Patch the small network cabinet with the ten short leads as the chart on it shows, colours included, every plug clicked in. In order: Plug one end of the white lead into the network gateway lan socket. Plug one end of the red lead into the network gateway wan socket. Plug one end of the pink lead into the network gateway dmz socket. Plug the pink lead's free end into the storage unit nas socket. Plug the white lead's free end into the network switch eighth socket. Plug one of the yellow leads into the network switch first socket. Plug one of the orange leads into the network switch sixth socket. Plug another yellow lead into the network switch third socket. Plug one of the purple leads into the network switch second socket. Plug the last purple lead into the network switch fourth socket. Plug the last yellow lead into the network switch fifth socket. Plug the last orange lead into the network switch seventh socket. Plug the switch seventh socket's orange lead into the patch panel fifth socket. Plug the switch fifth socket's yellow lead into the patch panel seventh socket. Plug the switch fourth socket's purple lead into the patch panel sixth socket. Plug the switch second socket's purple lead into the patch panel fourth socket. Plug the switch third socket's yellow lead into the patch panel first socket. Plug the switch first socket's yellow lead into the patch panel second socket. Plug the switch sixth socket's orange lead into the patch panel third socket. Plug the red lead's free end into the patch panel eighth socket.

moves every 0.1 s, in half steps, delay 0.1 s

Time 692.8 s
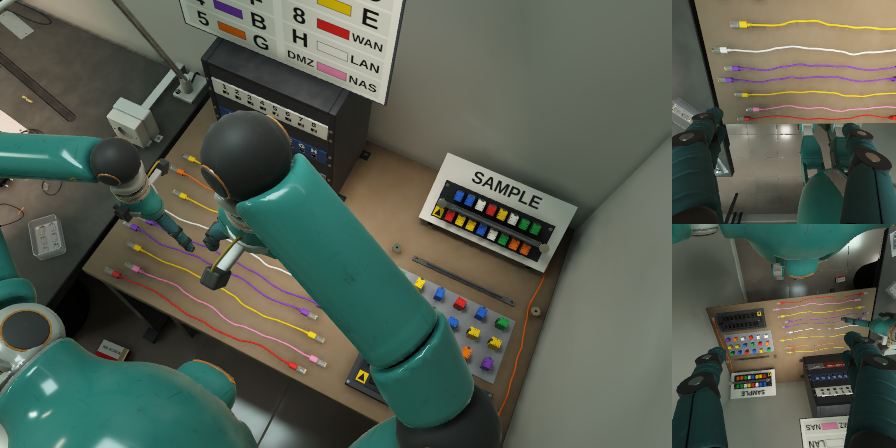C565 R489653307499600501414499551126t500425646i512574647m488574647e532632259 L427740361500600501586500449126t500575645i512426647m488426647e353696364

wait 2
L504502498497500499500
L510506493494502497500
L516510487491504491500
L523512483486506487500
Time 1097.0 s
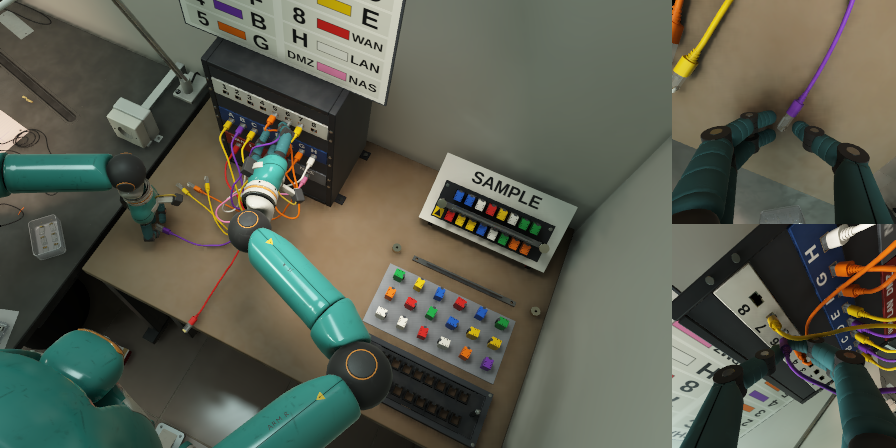C565 R486718401523510597444583505013t500494645i512512643m488536647e517704285 L413789385500600500503500400016t500517645i512484646m488484646e341717369

R494508514524524490500 Lt500495498i500505499m500504499
R499506512517516493500 Lt500499500i500502500m500501500
Lt500507503i500494503m500494502
Li500493503m500493502
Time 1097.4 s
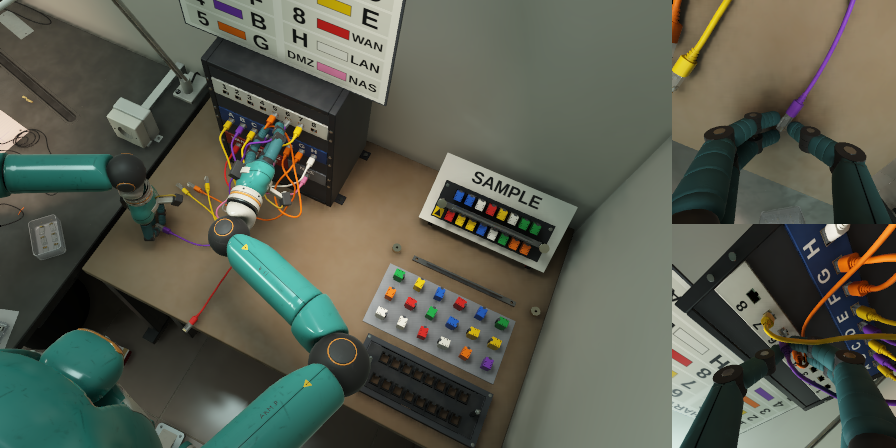C565 R485719402533498594449584519012t500494645i512512643m488533646e511710289 L413789384500600500503500400009t500513644i512488645m488488645e341717369

R506498508 Li500492503m500493502
Lt500504501i500492502m500495501
R507498510 Lt500504501m500496501
R510498511 L499506503500500500500t500504501i500493502
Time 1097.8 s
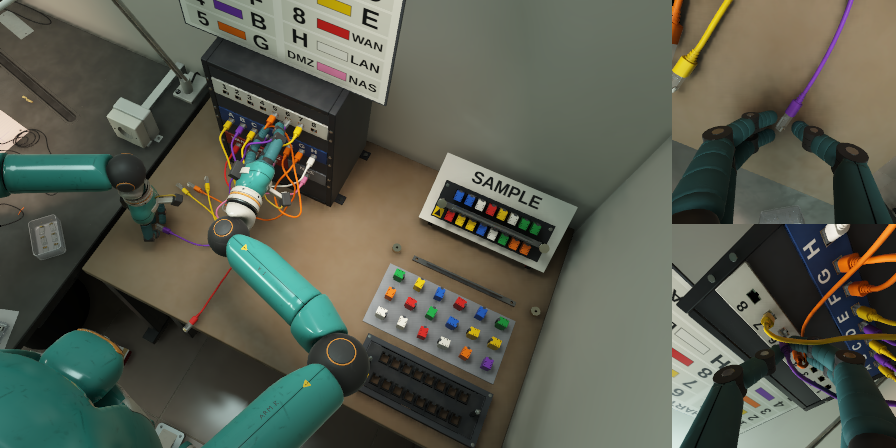C565 R485719402533498594449584520012t500494645i512512643m488533646e511710289 L413789384500600500503500400017t500518645i512484646m488482646e341717369

R511498512
R512498514 Li500494502
R514498513 Li500494502m500498501
R514498513
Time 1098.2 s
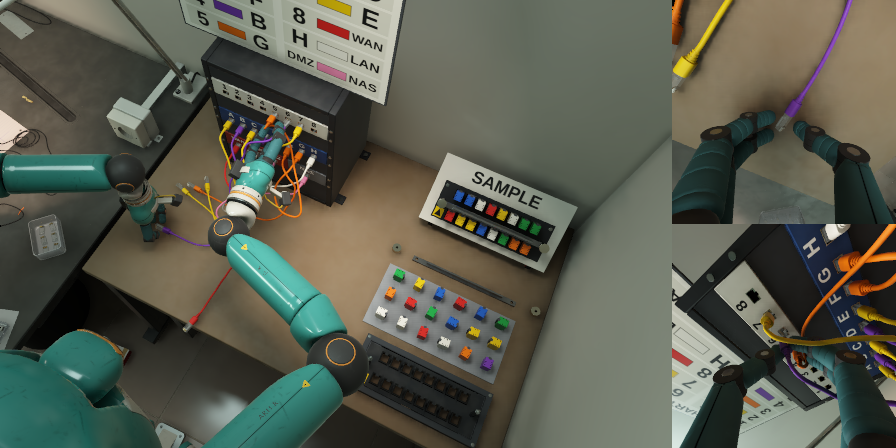C565 R485719402533498594449584519012t500494645i512512643m488533646e511710289 L413789384501600500502500400020t500519645i512483646m488481647e340717369

Lt500502501
Lm500499501
R513500511
R506500503
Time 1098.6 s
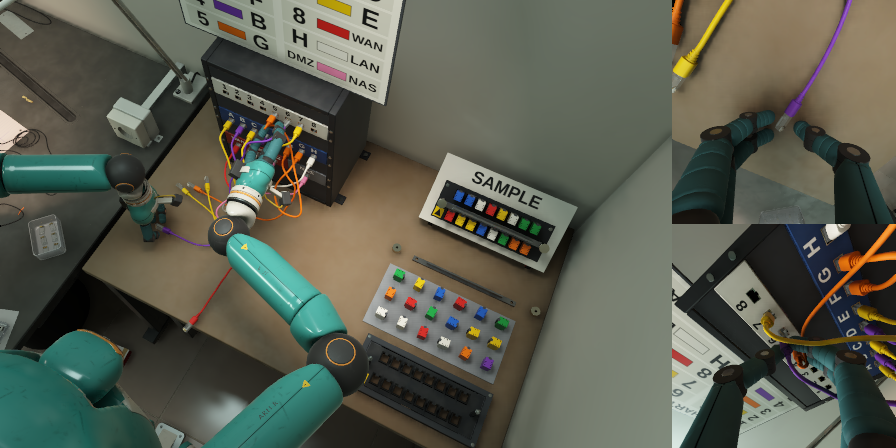C565 R485719402533498594449584519012t500494645i512512643m488534647e511710290 L413789384501600500502500400021t500519646i512482647m488482647e341717369

R498500496 Lt500501501m500499501
R493498490 L499506503
R491498487500498500500
R497496490495490503500 Lm500499500
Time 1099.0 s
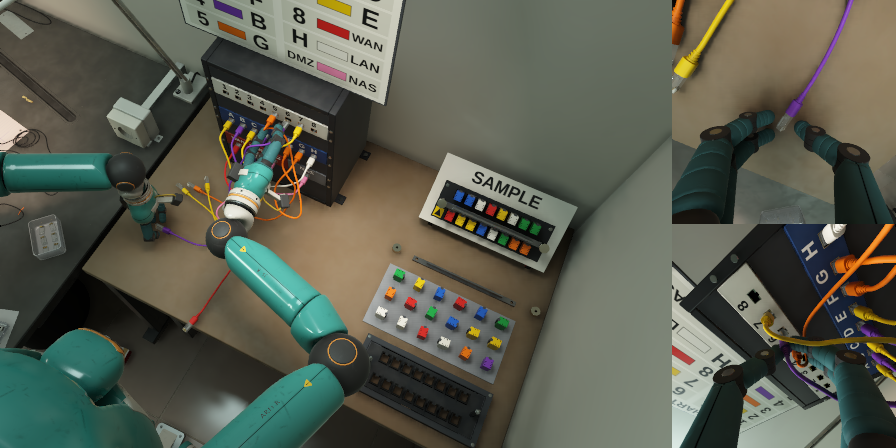C565 R484719401533498594449584520013t500494645i512512643m488535647e512710289 L413788384500600500502500400021t500520646i512482647m488482647e340717369

R500494496488480506500 Lt500499500
R505494497483476507500 Li500496501
R505496497483476507500
R508496498483478507500 Li500497501m500501499
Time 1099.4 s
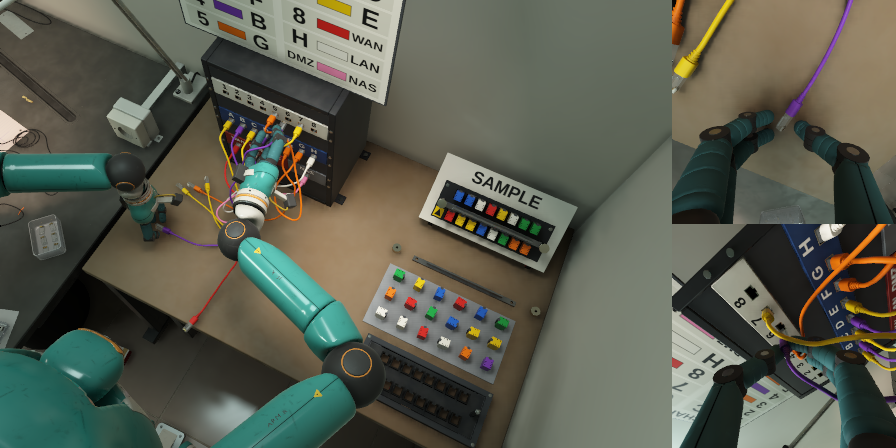C565 R484718400518509598444583502012t500494645i512512643m488533647e518703283 L413788384500600500502500400021t500520646i512481647m488482647e340717369

R506496499483476507500 Lt500499499
R506496499483476507500 Lm500501500
R506496499485478506500 Lt500498499i500498501
R504496500491486505500
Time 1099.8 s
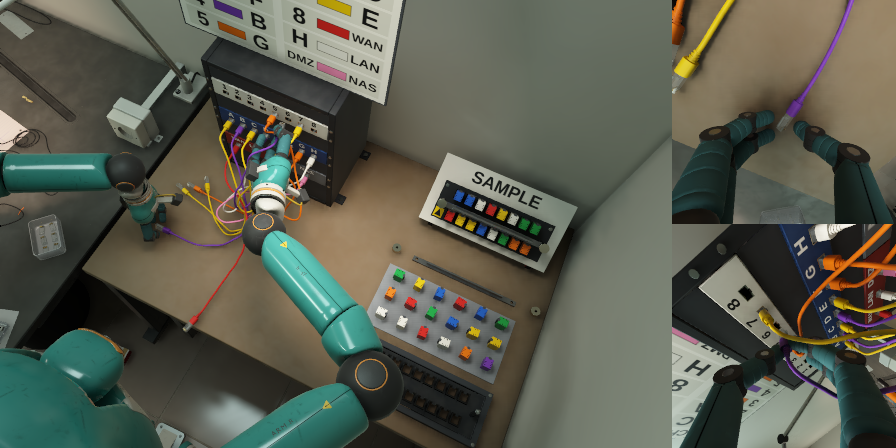C565 R485718399500521598441579483012t500494645i512512643m488533647e522694279 L413789385500600500503500400020t500519645i512482646m488483647e340717369

hold
Lt500500501
Lm500499500
R501500502499502498500 Lt500501500
